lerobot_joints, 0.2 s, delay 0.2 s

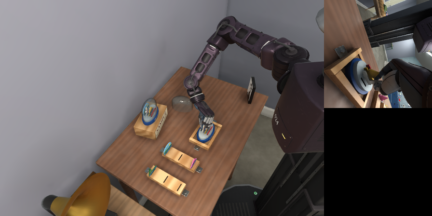R joints 79 71 -122 105 -38 53 20, 312 -202 64, 25 51 -82, -81 57 11, 0, tips 9 34 103, 13 49 105, 6 37 53, -8 36 47, -18 35 43. Torso joints 876. Base. Camera 429 400 901, 6 -66 -75, -100 1 -9
{"j1.pos": 78.7, "j2.pos": 70.9, "j3.pos": -122.3, "j4.pos": 104.8, "j5.pos": -37.6, "j6.pos": 53.4, "j7.pos": 19.6, "grip.pos": 0, "thumb_x.pos": 8.6, "thumb_y.pos": 34.0, "thumb_z.pos": 102.8, "index_x.pos": 13.4, "index_y.pos": 49.0, "index_z.pos": 105.2, "middle_x.pos": 5.7, "middle_y.pos": 37.5, "middle_z.pos": 52.7, "ring_x.pos": -8.2, "ring_y.pos": 35.7, "ring_z.pos": 47.2, "little_x.pos": -18.3, "little_y.pos": 34.8, "little_z.pos": 43.2, "t1.pos": 875.6, "forward.pos": 0.0, "left.pos": 0.0, "turn_left.pos": 0.0}

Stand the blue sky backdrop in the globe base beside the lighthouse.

{"j1.pos": 79.8, "j2.pos": 71.7, "j3.pos": -122.2, "j4.pos": 106.0, "j5.pos": -38.2, "j6.pos": 53.8, "j7.pos": 20.9, "grip.pos": 0, "thumb_x.pos": 8.4, "thumb_y.pos": 34.0, "thumb_z.pos": 102.7, "index_x.pos": 13.2, "index_y.pos": 48.9, "index_z.pos": 105.2, "middle_x.pos": 5.6, "middle_y.pos": 37.5, "middle_z.pos": 52.7, "ring_x.pos": -8.2, "ring_y.pos": 35.9, "ring_z.pos": 47.6, "little_x.pos": -18.1, "little_y.pos": 34.8, "little_z.pos": 43.3, "t1.pos": 875.8, "forward.pos": 0.0, "left.pos": 0.0, "turn_left.pos": 0.0}
